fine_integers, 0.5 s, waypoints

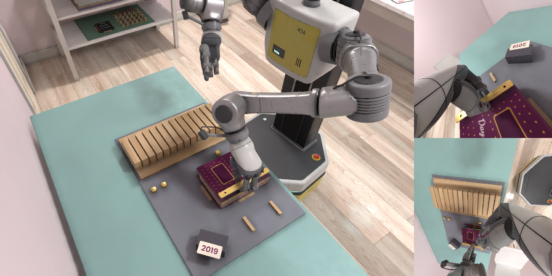R 555 -4 231, 62 76 -18, -11 -14 -98, 0, tips 17 39 134, 17 63 135, 7 47 80, -11 43 71. L 676 305 71, -2 1 -100, -14 -99 -1, 14, tips 16 -33 135, 26 -63 136, 7 -63 136, -11 -46 60. Base. Camera 1092 633 853, -43 -51 -75, -77 64 1
55494,-354,23074,-16753,5922,-4974,0,1664,3896,13410,1725,6308,13517,665,4669,8028,-1064,4323,7137,67579,30535,7090,-31273,2166,288,1355,1559,-3307,13504,2599,-6291,13553,693,-6274,13582,-1088,-4636,6037,0,0,0

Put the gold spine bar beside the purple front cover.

55497,-367,23072,-16756,5921,-4976,4,1636,3880,13412,1716,6311,13515,664,4650,7982,-1062,4326,7111,67572,30574,6275,-31269,2179,295,50,1688,-4487,13174,2491,-5945,13423,645,-5640,13293,-1084,-4553,6093,-11,-6,1
